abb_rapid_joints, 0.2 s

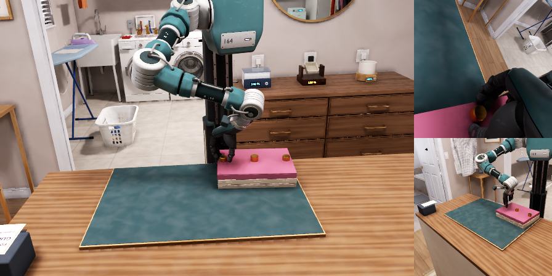R joints 65 35 -98 99 88 -101 -143, 364 -133 963, 0 0 -100, -86 -52 0, 33, tips 15 23 124, 24 71 125, 6 71 125, -10 40 66, -21 39 60. Torso joints 884. Base. Camera 1406 -462 1495, -89 24 -39, 27 96 -4
MoveAbsJ [65.2,34.6,-98.4,98.8,87.9,-101.4,-142.7], vmax, fine, tool0;
g_MoveTo 33.3;
Set_thumb [15.1,22.5,123.9];
Set_index [23.7,71.2,125.1];
Set_middle [6.3,70.5,125.3];
Set_ring [-9.8,40.0,65.9];
Set_little [-21.1,38.7,59.8];
Set_torso [884.1];
Set_base [0.0,0.0,0.0];

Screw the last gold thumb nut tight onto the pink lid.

MoveAbsJ [65.2,34.6,-98.4,98.8,87.9,-101.4,-142.5], vmax, fine, tool0;
g_MoveTo 25.5;
Set_thumb [15.1,26.5,123.9];
Set_index [23.7,67.2,125.0];
Set_middle [6.3,65.4,125.3];
Set_ring [-9.8,39.9,65.9];
Set_little [-20.8,38.7,59.8];
Set_base [0.2,-0.1,0.0];
